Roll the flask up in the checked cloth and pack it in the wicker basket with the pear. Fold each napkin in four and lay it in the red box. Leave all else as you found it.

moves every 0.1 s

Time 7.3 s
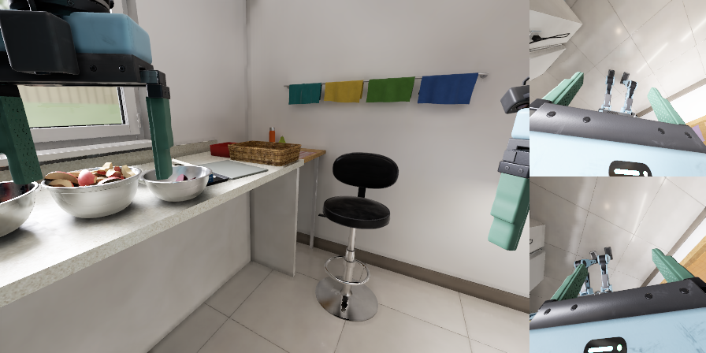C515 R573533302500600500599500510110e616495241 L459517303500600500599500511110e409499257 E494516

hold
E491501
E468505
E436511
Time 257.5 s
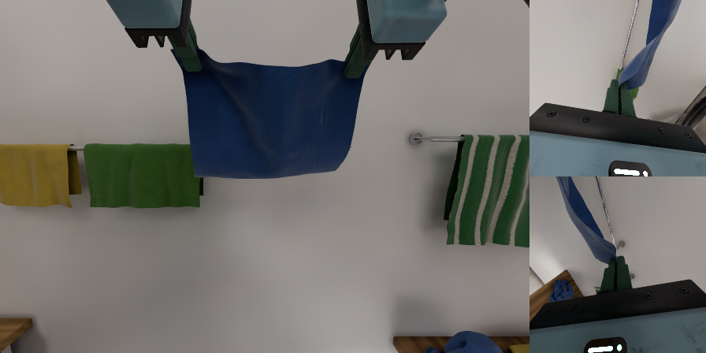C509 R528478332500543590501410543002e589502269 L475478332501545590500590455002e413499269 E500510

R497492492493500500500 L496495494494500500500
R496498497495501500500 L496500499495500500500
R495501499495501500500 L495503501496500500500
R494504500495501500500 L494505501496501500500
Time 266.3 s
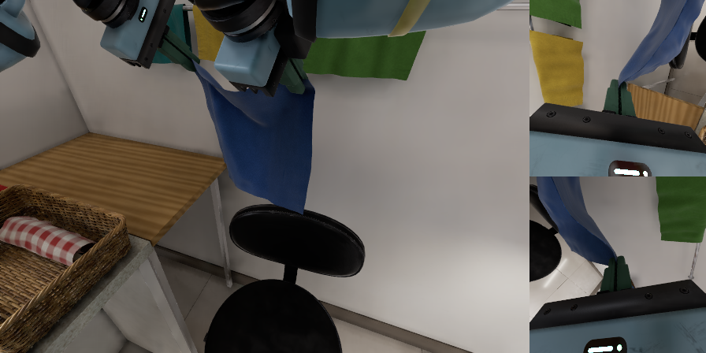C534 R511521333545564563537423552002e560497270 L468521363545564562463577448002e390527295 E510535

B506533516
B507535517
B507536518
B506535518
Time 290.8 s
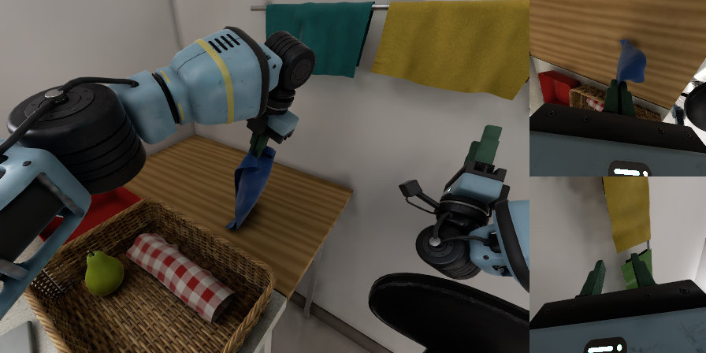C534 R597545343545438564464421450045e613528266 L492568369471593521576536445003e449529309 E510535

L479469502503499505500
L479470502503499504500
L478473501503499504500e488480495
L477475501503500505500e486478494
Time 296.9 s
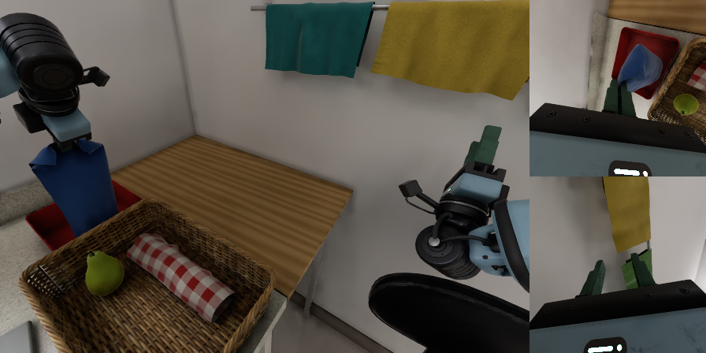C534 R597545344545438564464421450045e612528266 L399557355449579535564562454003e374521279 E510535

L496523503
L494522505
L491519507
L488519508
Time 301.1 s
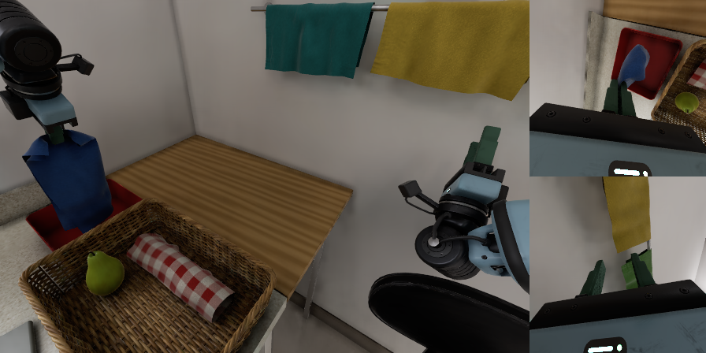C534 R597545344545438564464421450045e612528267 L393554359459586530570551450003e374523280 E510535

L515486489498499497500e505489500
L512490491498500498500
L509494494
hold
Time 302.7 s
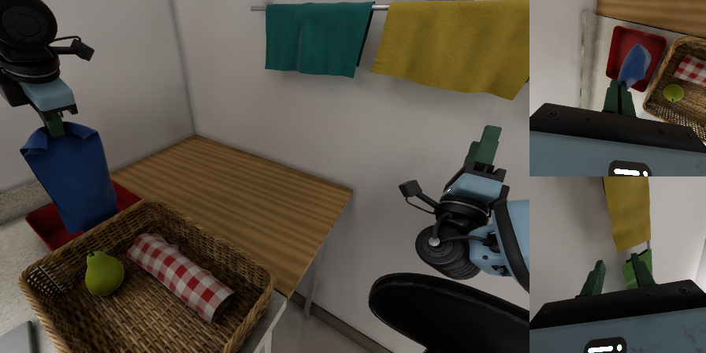C534 R597545343545438564464421450045e612528266 L399549355461588527572547449003e375520280 E510535

hold
hold
hold
hold
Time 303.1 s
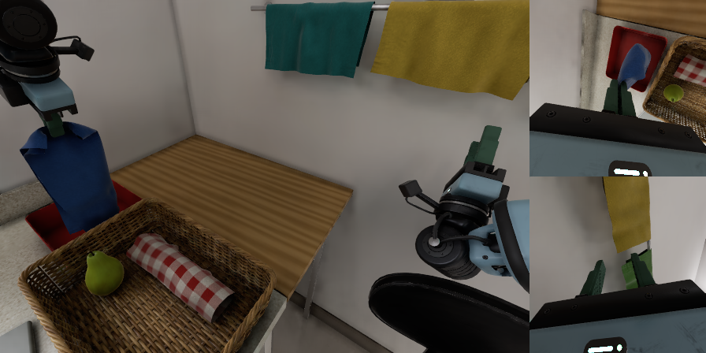C534 R597545343545438564464421450045e612528266 L399549355461588527572547449003e375520280 E510535

hold
hold
hold
hold
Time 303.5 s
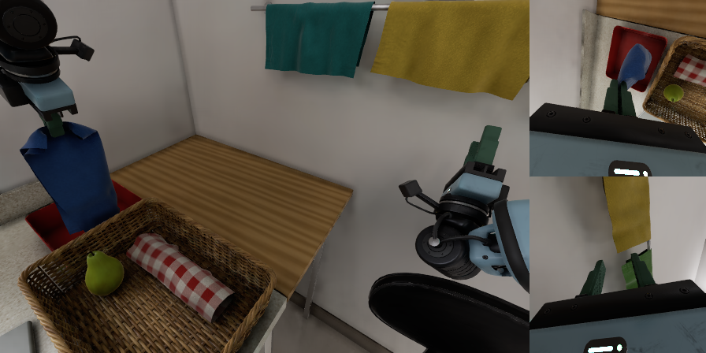C534 R597545343545438564464421450045e612528266 L399549355461588527572547449003e375520280 E510535

hold
hold
hold
hold
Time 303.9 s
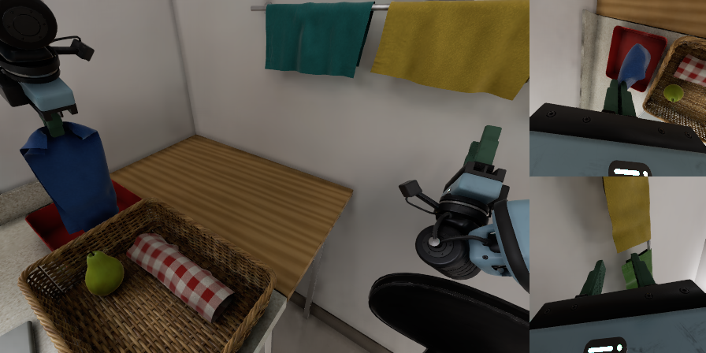C534 R597545343545438564464421450045e612528267 L399549355461588527572547449003e375520280 E510535

hold
hold
hold
hold
hold
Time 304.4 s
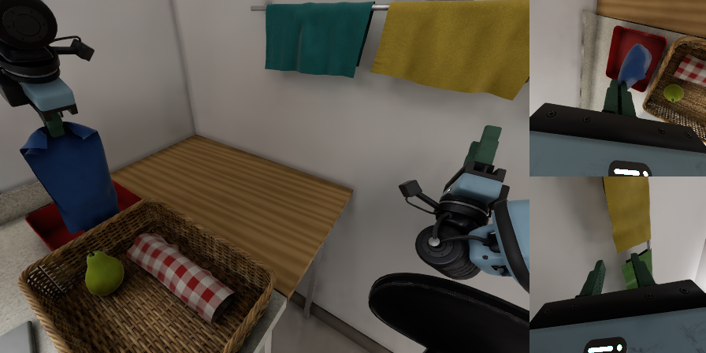C534 R597545343545438564464421450045e612528266 L399549355461588527572547449003e375520280 E510535

L503504499
L505508497
L507513496
L508517497
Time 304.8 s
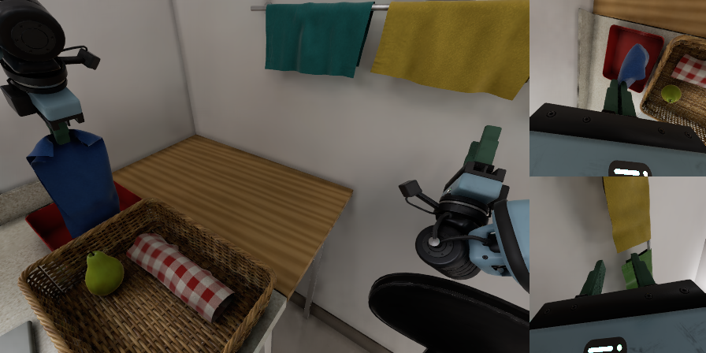C534 R597545343545438564464421450045e612528267 L401552354461588527572547449003e375521280 E510535

L505518499
L500515501
L492512505501500501500
L484509510502500503500
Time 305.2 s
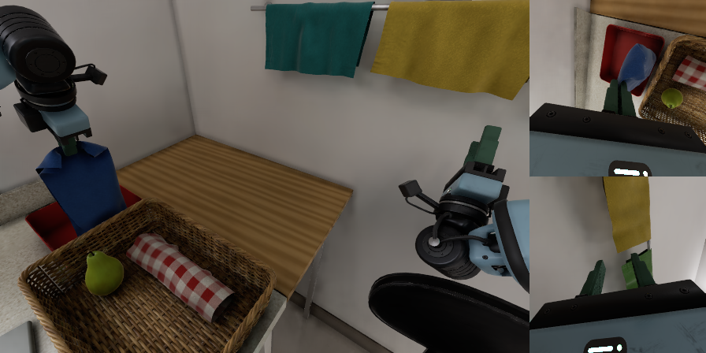C534 R597545343545438564464421450045e612528267 L400559355460587528571549450003e373524280 E510535

L479507513502500504500
L478506514503500504500e497502497
L479506513504500504500
L480505512504500504500
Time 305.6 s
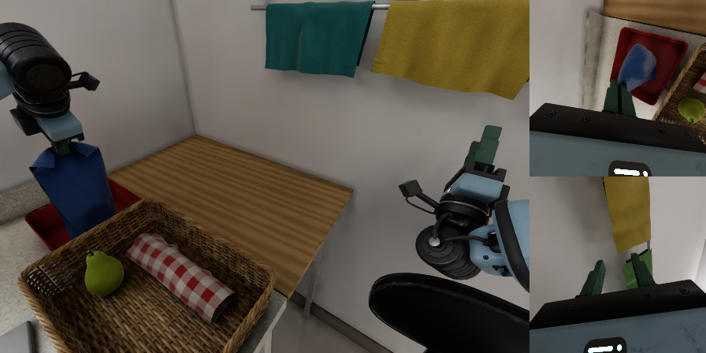C534 R597545343545438564464421450045e612528266 L390562361455583532568555452003e372525279 E510535

L480505512503500505500
L480505512503500505500
L481505512503500504500
L482506511503500504500
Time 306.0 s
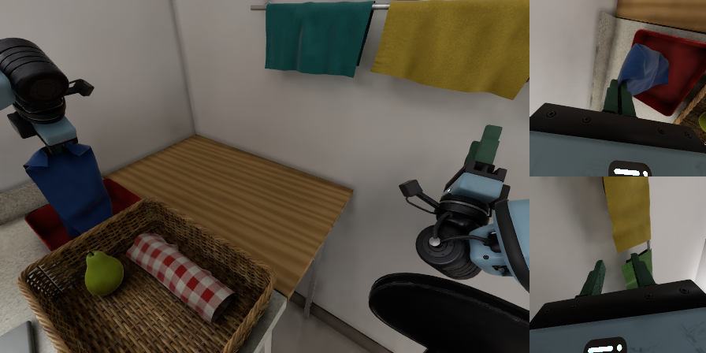C534 R597545343545438564464421450045e612528266 L382564366450579536565561455003e371528279 E510535

L482508511503500504500
L482509511502500504500
L483510511502500503500
L484512511502500502500e500503501
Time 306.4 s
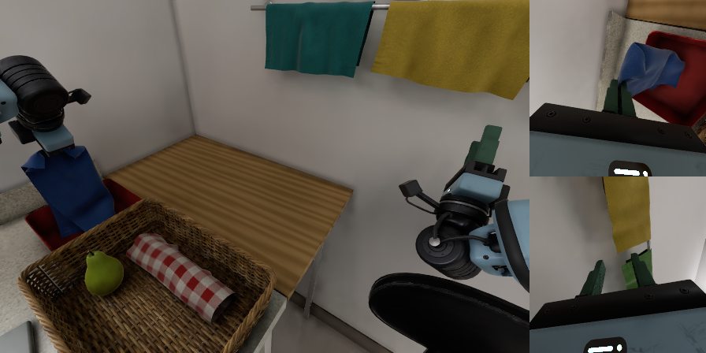C534 R597545343545438564464421450045e612528266 L374569371446575538562566457003e371530280 E510535

L484513510e500503501
L485514510e501504503
L485516510e501505503
L485516510
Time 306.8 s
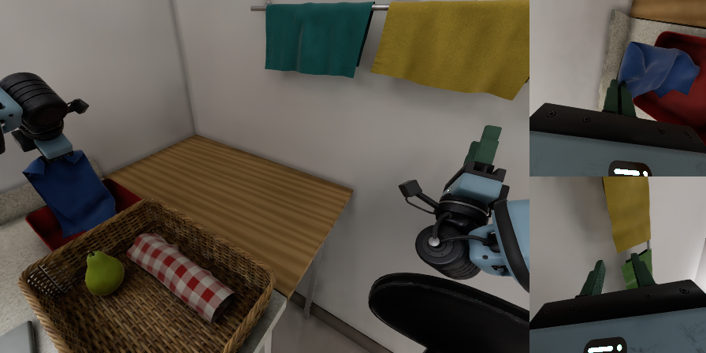C534 R597545344545438564464421450045e612528267 L367575376446575538561566457003e372532281 E510535

L488518508
L491518506
L495519504
L499520501499500499500
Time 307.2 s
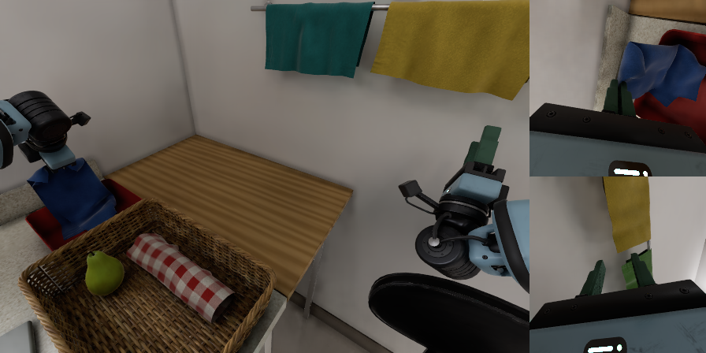C534 R597545344545438564464421450045e612528267 L364583378446575538561566457003e372535283 E510535

L502521499498500498500
L503521498498500496500
L503516498498500496500
L501510498
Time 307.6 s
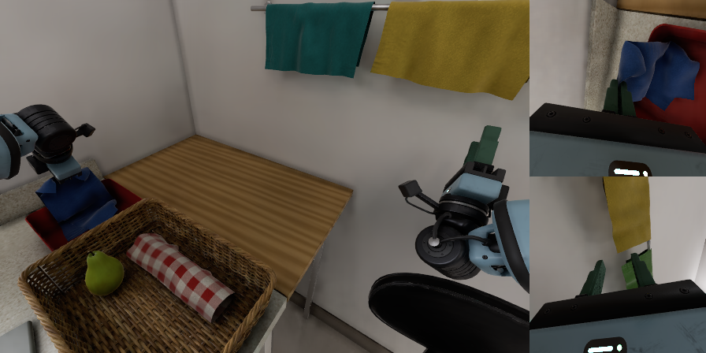C534 R597545344545438564464421450045e612528267 L365592377449578536564562455003e372538284 E510535

L501505499
hold
hold
hold
L501495500
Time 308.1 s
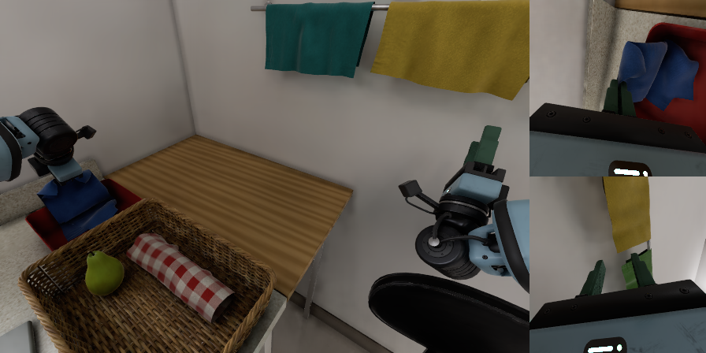C534 R597545344545438564464421450045e612528267 L365593377449579536564562455003e372538284 E510535

L502490499
L503482498e500490498
L504475497
L507471496
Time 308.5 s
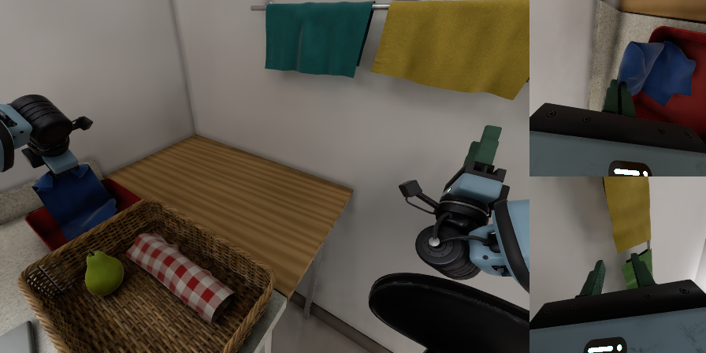C534 R597545343545438564464421450045e612528266 L366585376450579536564562455003e372535283 E510535

L507471495
L507471494
L507471494
L508471494
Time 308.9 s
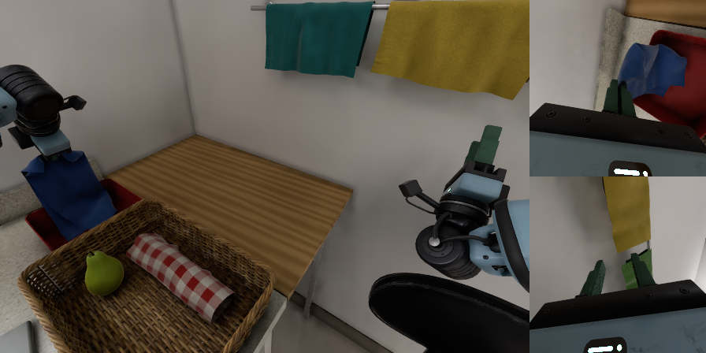C534 R597545343545438564464421450045e612528266 L369572374449579536564562455003e372531281 E510535

L509471494
L510470494e504485499
L510469494
L511467494
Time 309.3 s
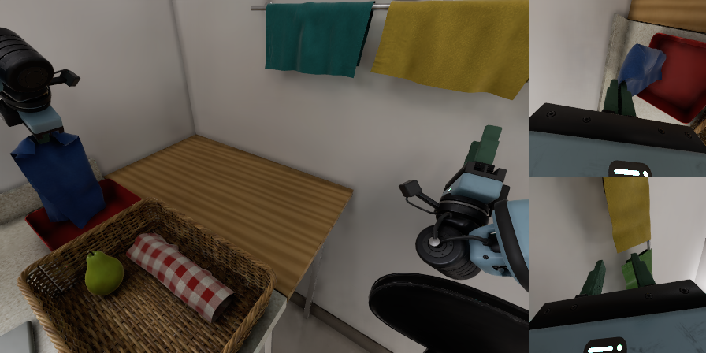C534 R597545343545438564464421450045e612528266 L373560371449578536564562455003e373526280 E510535

L512469494
L513471493
L514473493
L514476493
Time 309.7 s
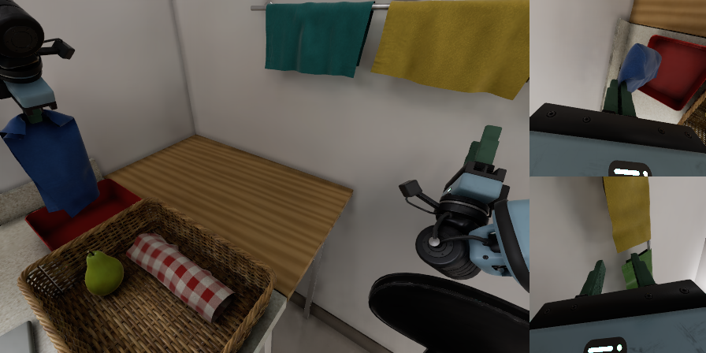C534 R597545343545438564464421450045e612528266 L378547368449579536564562455003e375521281 E510535

L515480493
L516486494
L518488495500501499500
L522489497e508490502
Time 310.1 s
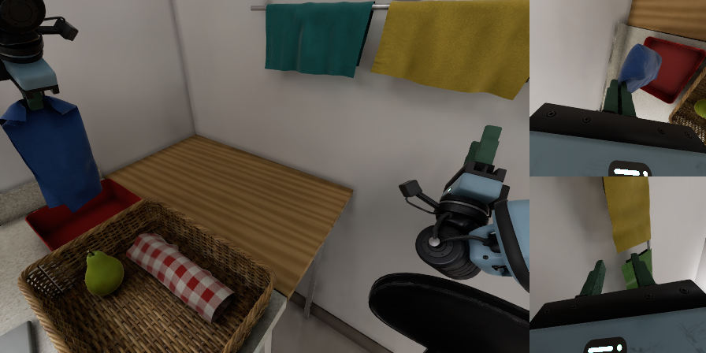C534 R597545343545438564464421450045e612528266 L387538365450579536564562455003e377518281 E510535

L525490499501501499500e510489504
L528491502502501499500e512491507
L530492504502502499500e514490508
L532494506502502499500
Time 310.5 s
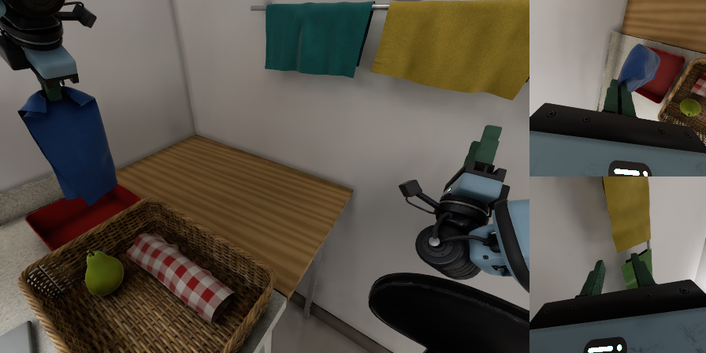C534 R597545343545438564464421450045e612528266 L399534366452579539564562455003e383513284 E510535

L534493507502502498500
L535494508502503498500
L535495509503503498500
L534496509503502498500
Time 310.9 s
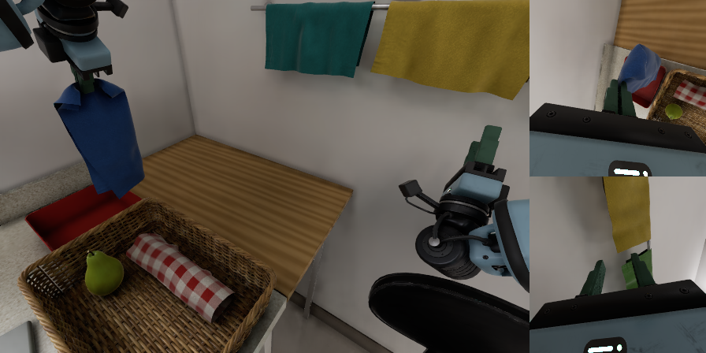C534 R597545343545438564464421450045e612528266 L412532369455579542564561454003e391510289 E510535

L532496509502502499500
L531498509502502499500e520494509
L530499509502502499500e520494508
L529501510502502498500e520496509
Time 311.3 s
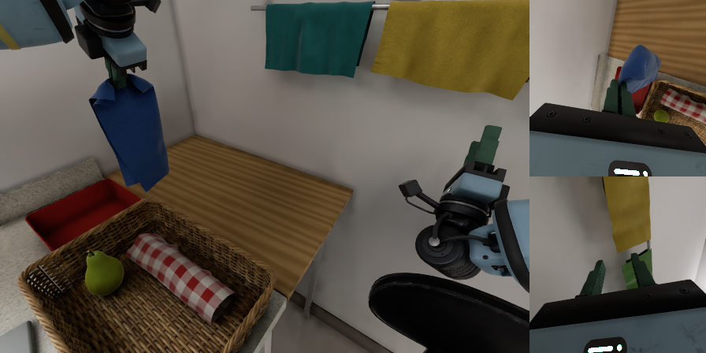C534 R597545343545438564464421450045e612528266 L428530373458578547564562455003e400508293 E510535

L530503512502502498500
L530504513502502498500
L530506514502502498500
L530508514502502498500
